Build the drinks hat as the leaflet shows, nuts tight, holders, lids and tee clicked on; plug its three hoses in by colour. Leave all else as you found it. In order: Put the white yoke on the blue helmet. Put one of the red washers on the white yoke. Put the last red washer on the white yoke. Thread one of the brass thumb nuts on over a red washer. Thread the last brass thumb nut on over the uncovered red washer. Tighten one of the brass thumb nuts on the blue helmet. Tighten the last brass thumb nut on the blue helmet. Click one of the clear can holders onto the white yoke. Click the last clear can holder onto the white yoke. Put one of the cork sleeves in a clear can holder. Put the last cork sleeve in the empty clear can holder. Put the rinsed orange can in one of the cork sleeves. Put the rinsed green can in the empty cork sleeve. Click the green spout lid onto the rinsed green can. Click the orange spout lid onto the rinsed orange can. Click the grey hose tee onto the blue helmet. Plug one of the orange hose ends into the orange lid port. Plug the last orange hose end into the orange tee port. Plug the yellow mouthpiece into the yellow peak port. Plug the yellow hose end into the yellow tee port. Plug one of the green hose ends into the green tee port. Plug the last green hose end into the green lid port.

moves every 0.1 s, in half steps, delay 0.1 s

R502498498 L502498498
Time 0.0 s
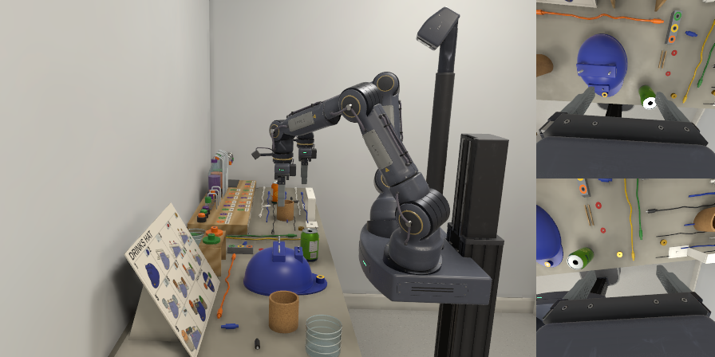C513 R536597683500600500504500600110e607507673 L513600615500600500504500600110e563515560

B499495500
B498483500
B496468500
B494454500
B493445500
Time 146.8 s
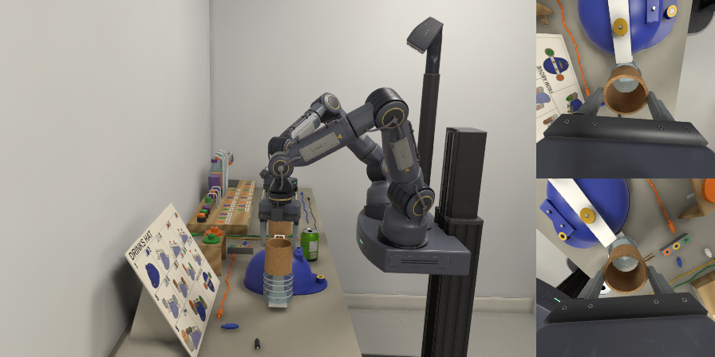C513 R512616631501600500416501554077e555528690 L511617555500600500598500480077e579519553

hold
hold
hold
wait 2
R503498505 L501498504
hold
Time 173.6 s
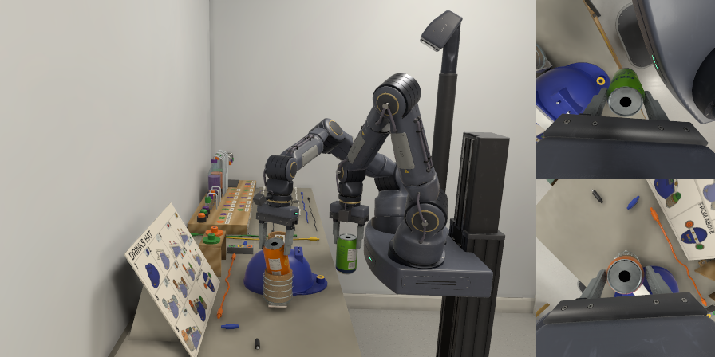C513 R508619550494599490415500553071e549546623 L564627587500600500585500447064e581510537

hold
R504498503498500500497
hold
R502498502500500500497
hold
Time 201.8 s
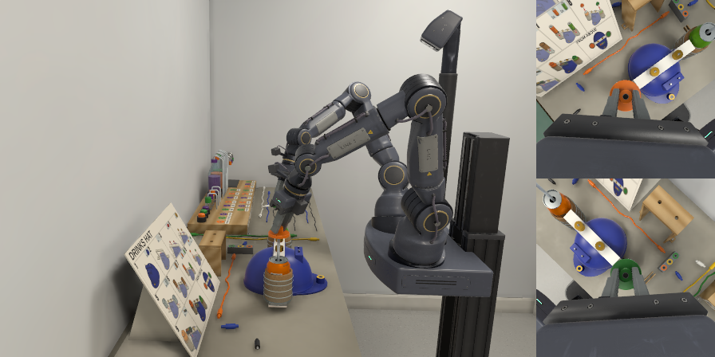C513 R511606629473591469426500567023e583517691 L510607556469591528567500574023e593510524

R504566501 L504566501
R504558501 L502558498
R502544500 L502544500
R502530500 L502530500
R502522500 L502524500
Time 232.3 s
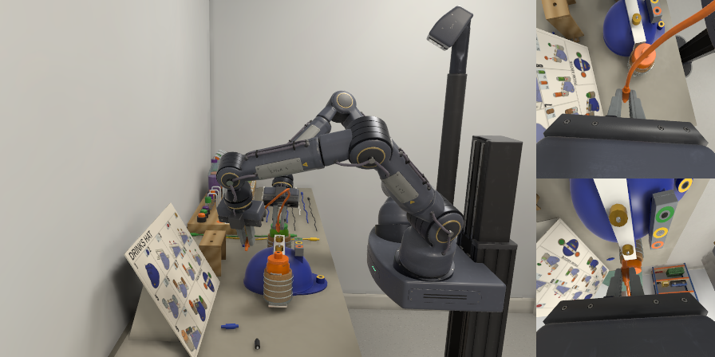C513 R512614586490571430599500486012e567526668 L492606536517588545594500466012e557534496

R556518491438506510500 L569522574557522471500
R543518485444506511500 L563524561551520474500
R529514482454506511500 L554520545542516478500
R521510485464504508500 L544516531531512483500
R512506490481502505500 L524508514516506490500
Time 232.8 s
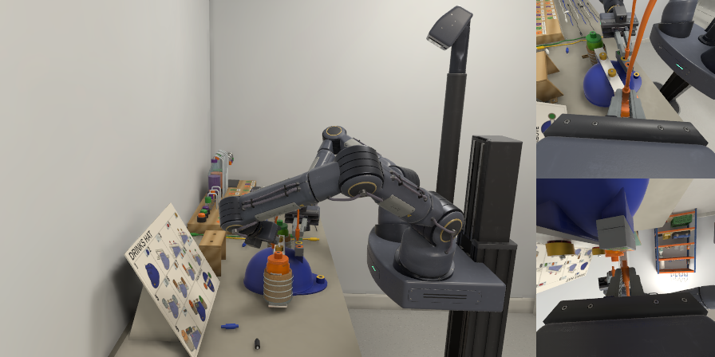C513 R526618584481526405598500480012e567564701 L508612554544551574586500449012e551549488

hold
hold
hold
hold
hold
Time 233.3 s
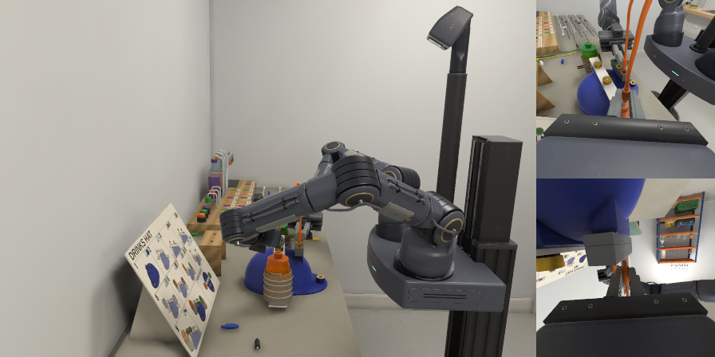C513 R527619583479517404598500479012e568575704 L511613556548544576585500447012e549553487

L502500498
hold
L502500498
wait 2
R502510498498500500500 L500508500502500498500
R503520496 L500518502
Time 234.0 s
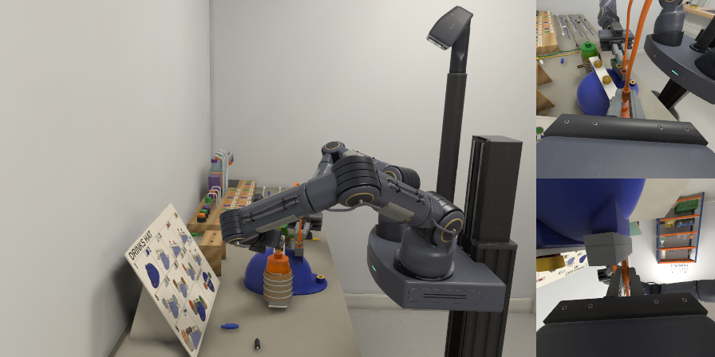C513 R527619583479517404598500479012e568575704 L511613555548544576585500447012e550553487

R500524498498500500500 L500524502502500498500
R500520498 L500520500
R502520500 L502520498
R502526498 L502526498
R502528498 L502530498
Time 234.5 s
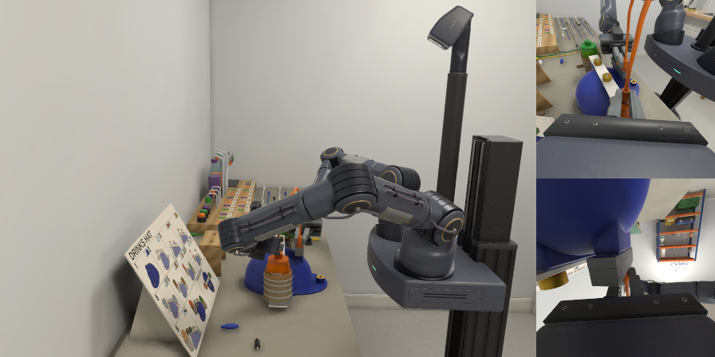C513 R527623583479514403598500479012e567581705 L511617556548541577585501447012e548557487

R502532498 L502534498
R500534498 L502534498
R500530498 L502526498
R500514498 L502514498
R500504498 L502504498
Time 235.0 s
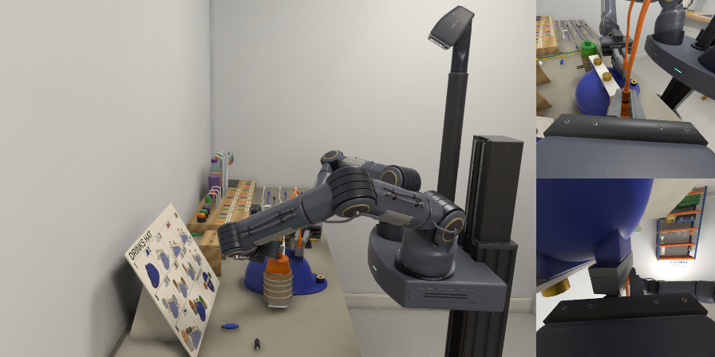C513 R527624583479512403598501479012e567584705 L511618556549539578585501447012e547559487

R502502498 L502502498
R502502498
hold
hold
R502498500500500500500 L502498498500500500500
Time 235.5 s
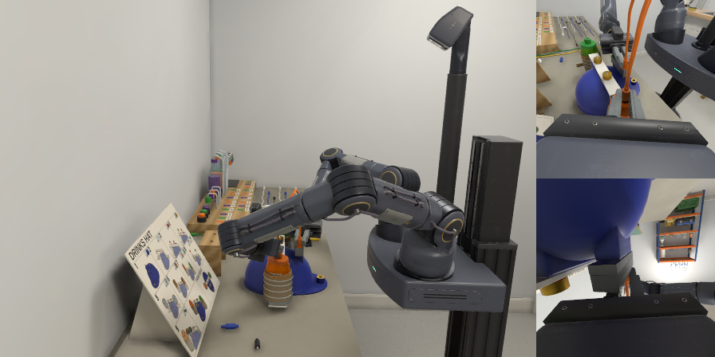C513 R527624583479516403598500479012e567582704 L510618556548541577585500447012e547558487

hold
hold
hold
R502498498500500500511 L502500500500500500511
hold
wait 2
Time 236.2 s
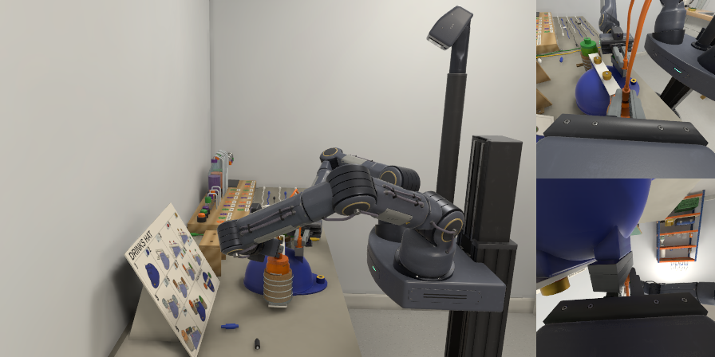C513 R527624583479516403598499479012e567582704 L510618555548541577585500447012e547557487

hold
R502500500
L502498500
R506500515 L494492487498500502500
R509498532502500500500 L481482467
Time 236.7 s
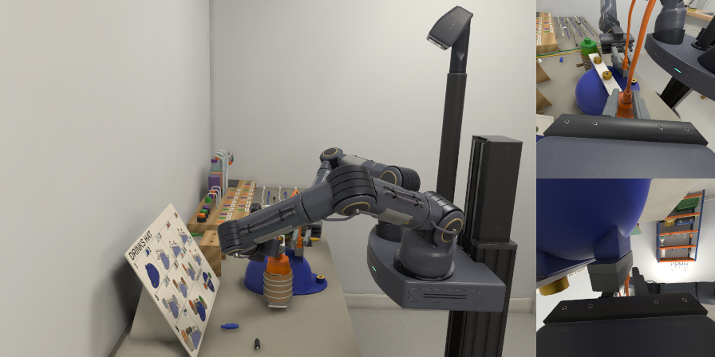C513 R527624583479515403598499479023e567582704 L510618555548541577585500447023e547557487

R513494547 L473472453
R514488553 L471464451
R513482549 L477454464500498500500
R510476538 L487440478500496500500
R506464523 L495420491500496500500
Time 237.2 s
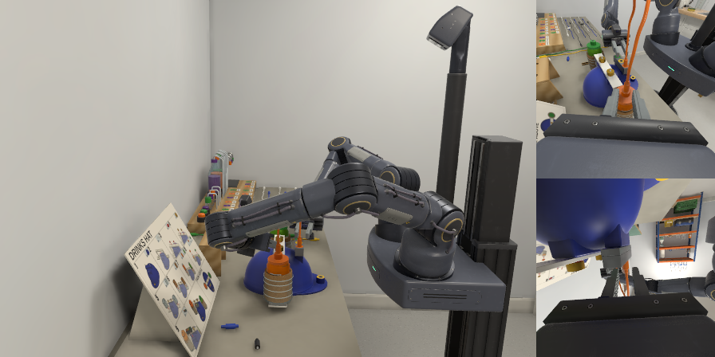C513 R529621595479516404598500479023e575571708 L504609545547542577585500448023e548557486

R504452511 L498398498500494500500
R503450505 L500384502500492500500
R502456502 L502384502500492500500
R502470500 L502402500500494500500
L500428500502496500500
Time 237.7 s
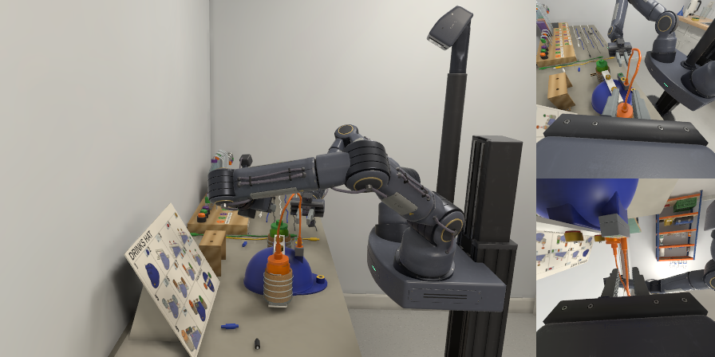C513 R530610597479517404598500479023e580558707 L503582544542543580588500453023e554545487

L500456500502496500500
hold
L504496501500500500500
hold
hold
hold
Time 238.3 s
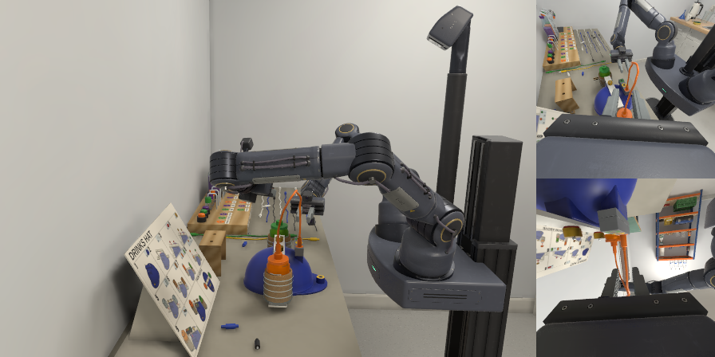C513 R530610597479516404598500479023e581557707 L503575544541542581589500455023e556541488

B500499500
B500493500
B500483500
L501498504 B501471500
B501460500
B501451500
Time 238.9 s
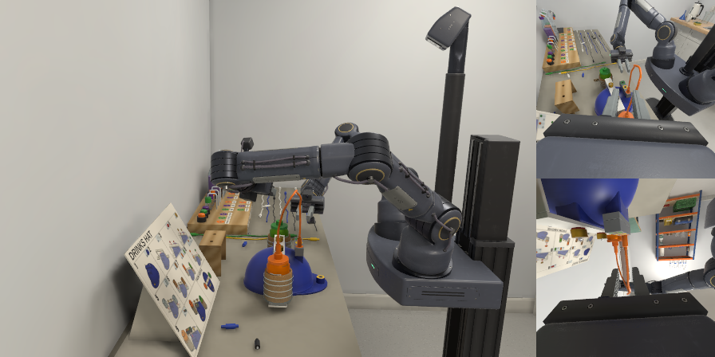C513 R530610601479517404598500479023e581557713 L503575548541542581589500455023e556541495

B501443500
B501438500
B501434500
B502430500
B502431500
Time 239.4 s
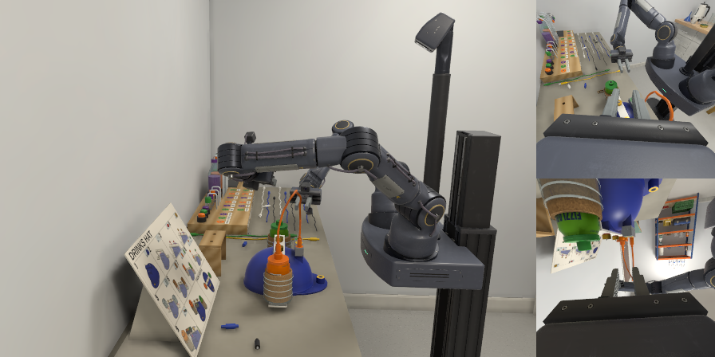C513 R530610633479517404598500479023e581557743 L503575580541542581589500455023e557541525

B502431500
B501436500
B501441500
B501448500
B501456500
